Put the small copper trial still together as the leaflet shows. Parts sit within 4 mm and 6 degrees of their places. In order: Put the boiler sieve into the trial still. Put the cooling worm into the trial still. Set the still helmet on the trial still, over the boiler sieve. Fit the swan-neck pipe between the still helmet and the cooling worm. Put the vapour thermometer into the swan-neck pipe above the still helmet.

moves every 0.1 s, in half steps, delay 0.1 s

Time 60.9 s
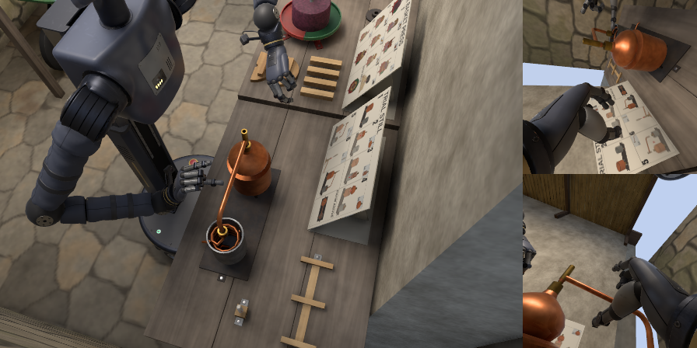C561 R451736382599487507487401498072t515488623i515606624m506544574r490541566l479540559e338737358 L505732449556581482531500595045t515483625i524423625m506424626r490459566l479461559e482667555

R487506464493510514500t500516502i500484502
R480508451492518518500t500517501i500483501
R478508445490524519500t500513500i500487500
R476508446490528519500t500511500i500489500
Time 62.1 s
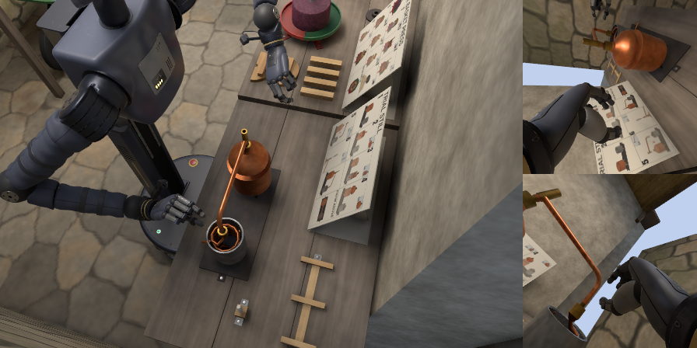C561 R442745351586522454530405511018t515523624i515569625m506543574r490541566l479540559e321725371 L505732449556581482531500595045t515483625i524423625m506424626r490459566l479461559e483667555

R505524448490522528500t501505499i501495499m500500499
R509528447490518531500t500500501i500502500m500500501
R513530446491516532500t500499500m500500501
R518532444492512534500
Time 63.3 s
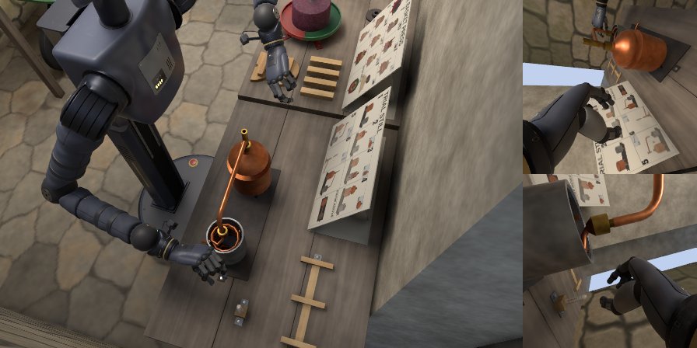C561 R454765316549561438585452520017t515525624i515569625m506543575r490541566l479540559e338746378 L505732449556581482531500595045t515483625i524423625m506424626r490459566l479461559e482667555

R534524457499486535500
R534522460501486534500
R534522462502488536500
R532522464501488534500
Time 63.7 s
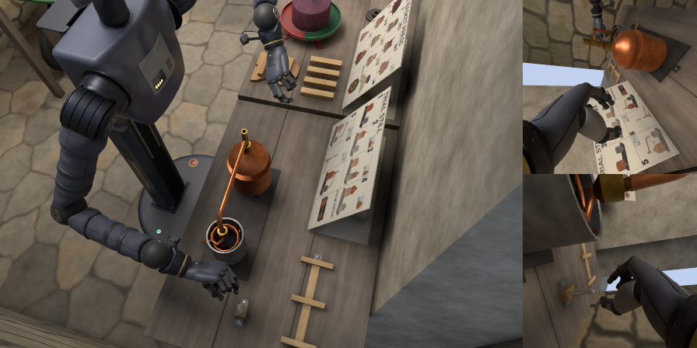C561 R461770307538572442592475529017t515525624i515569625m506543575r490541566l479540559e348747363 L505732449556581482531500595045t515483625i524423625m506424626r490459566l479461559e482667555

R530518468499488533500
R523516477498492528500
R514512485496496522500
R506508495
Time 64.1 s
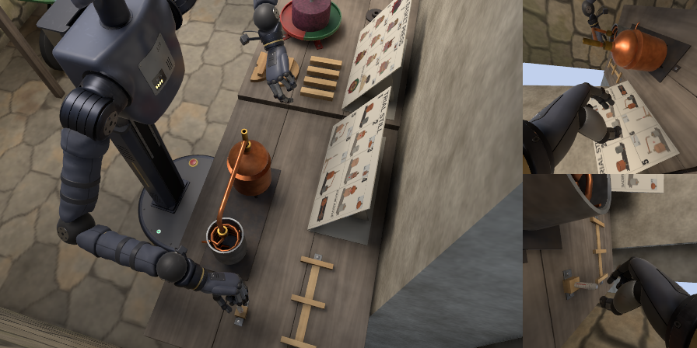C561 R466775301524579444593497536017t515525624i515569625m506543575r490541566l479540559e358743347 L505732449556581482531500595045t515483625i524423625m506424626r490459566l479461559e482667556

hold
R499500501500500500500
hold
R500502500
R502514506e502510511
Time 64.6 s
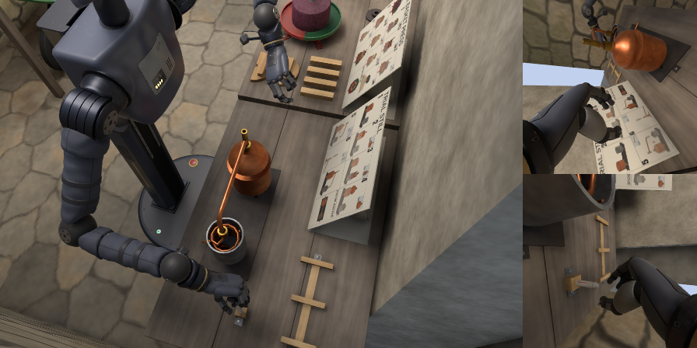C561 R466775301522579443593500536017t515525624i515569625m506543575r490541566l479540559e361743346 L505732449556581482531500595045t515483625i524423625m506424626r490459566l479461559e482667555

R501528510e502514517
R499536508e502512517
R498538504e501508513
R500532503e502506509
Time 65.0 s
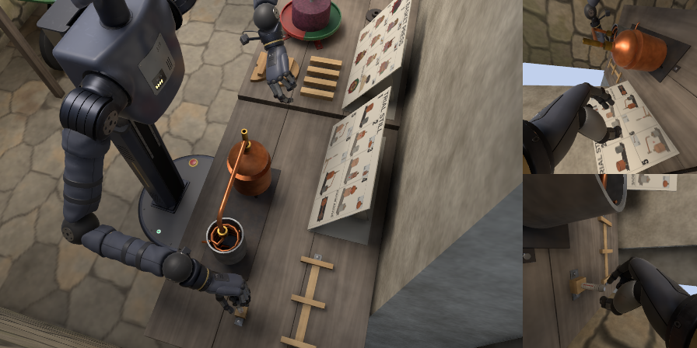C561 R466780302522579443593500536017t515525624i515569625m506543575r490541566l479540559e361745348 L505732449556581482531500595045t515483625i524423625m506424626r490459566l479461559e482667555

R500526500e502504506
R500514500e501502504
Re500502500
hold
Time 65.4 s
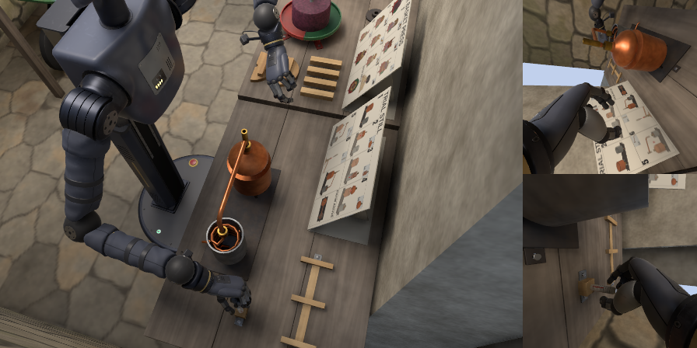C561 R466786302522579443593500536017t515525624i515569625m506543575r490541566l479540559e361746350 L505732449556581482531500595045t515483625i524423625m506424626r490459566l479461559e482667555

R500498500t500504500i500498500
Rt500505500i500497500
Rt500505500i500497500
Rt500504500i500497500
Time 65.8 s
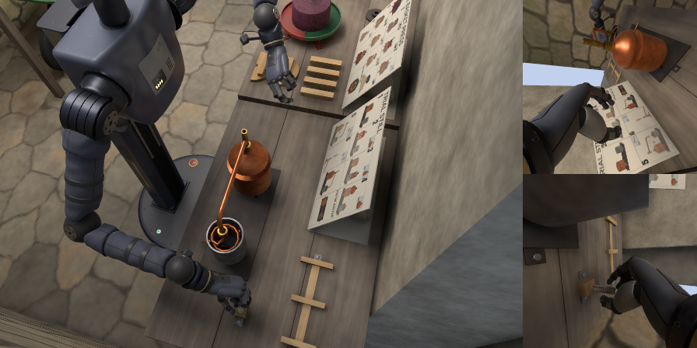C561 R466786302522579443593500536013t515528624i516567625m506543575r490541566l479540559e361746350 L505732449556581482531500595045t515483625i524423625m506424626r490459566l479461559e482667555

Rt500504500i500497500
Rt500504500i500497500
Rt500504500i500497500
Rt500504500i500497500
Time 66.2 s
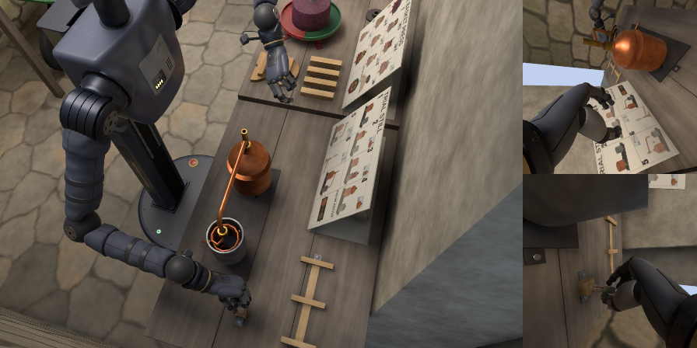C561 R466786302522579443593500536006t515533624i516564625m506543575r490541566l479540559e361746350 L505732449556581482531500595045t515483625i524423625m506424626r490459566l479461559e482667555

Rt500504500i500496500
Rt500502500i500498500
Rt500504499i500497499m500500499
Rt501508497i501493498m500500497r500500497l500500498
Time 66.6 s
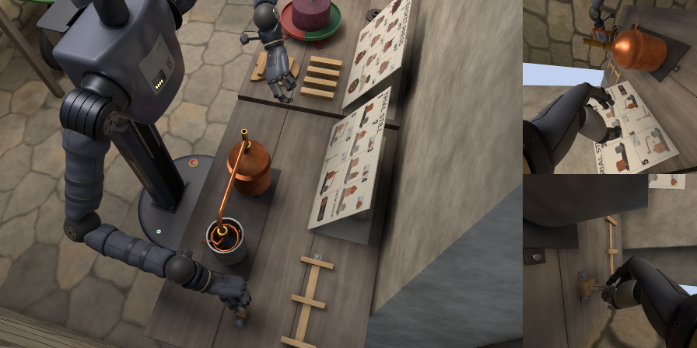C561 R466786302522579443593500536002t515536625i516562625m506543575r490541566l479540559e361746350 L505732449556581482531500595045t515483625i524423625m506424626r490459566l479461559e482667555

hold
Rt500509497i501491497m500500497r500500497l501500497
Rt500508498m500500497r500500497
Rm500500497l501500498
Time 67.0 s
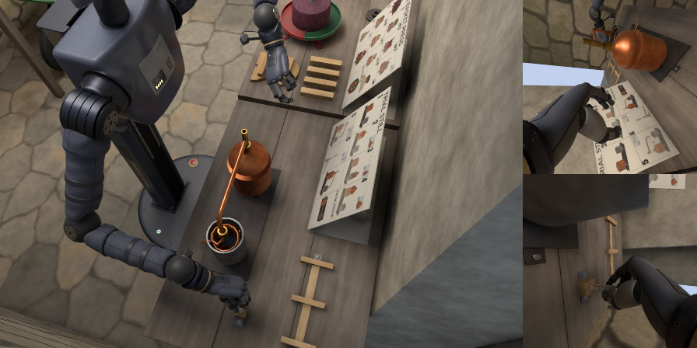C561 R466786302522579443593500536001t515537624i515561625m506544571r490541562l479540557e361746350 L505732449556581482531500595045t515483625i524423625m506424626r490459566l479461559e482667555

Ri501492498m500500497r500500497l500500498
R500498500
R500484500t501509497m500500497r500501497l500500498
R500470500
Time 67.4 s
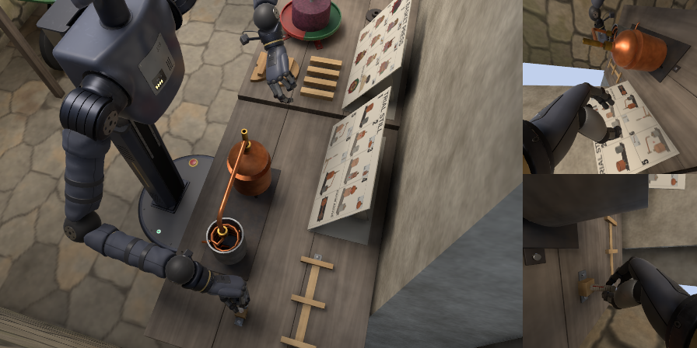C561 R466784302522579443593500536001t515537624i515561625m507544567r490541559l479540554e361746349 L505732449556581482531500595045t515483625i524423625m506424626r490459566l479461559e482667555

R500464500m500500497r500501498l500501498
R500462503501498499500
R504454510501496499500m500500497r499501498
R510446520503492497500e501490489
